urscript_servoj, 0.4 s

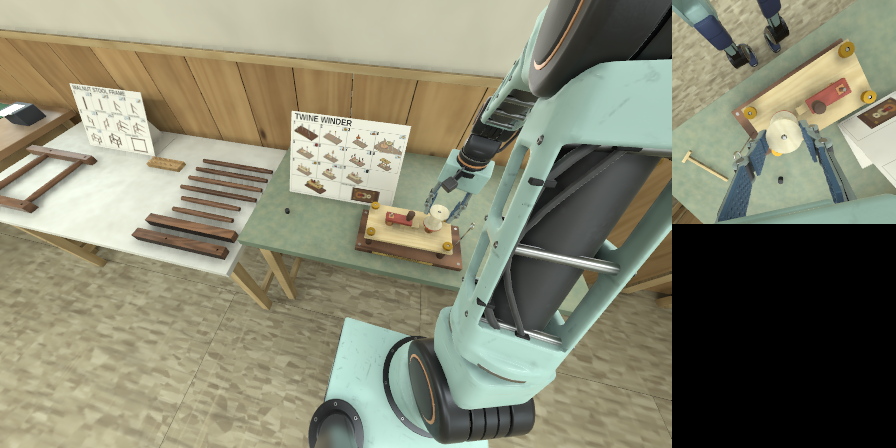R joints -20 20 -28 114 13 48 0, 456 -26 179, 0 0 -100, 26 97 0, 53. Torso joints 387. Base. Camera -11 155 692, 55 16 -82, 27 -96 0
servoj([-0.3576, 0.3574, -0.4938, 1.9967, 0.2278, 0.8367, -0.0003])
rq_move(156)
set_torso([0.387])
set_base([0.000, 0.000, 0.0000])

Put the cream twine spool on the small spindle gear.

servoj([-0.3521, 0.3693, -0.4877, 2.0027, 0.2358, 0.8203, -0.0067])
rq_move(174)
